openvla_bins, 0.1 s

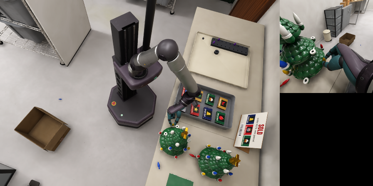R 207 190 1052, -1 94 35, -100 1 -6, 1, tips 15 36 124, 16 59 125, 6 45 62, -10 42 56, -22 42 51. Base. Camera 1953, 5 -41 -91

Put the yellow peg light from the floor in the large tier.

128 128 128 128 128 128 0 128 128 128 128 128 128 128 128 128 128 128 128 128 128 128 128 128 128
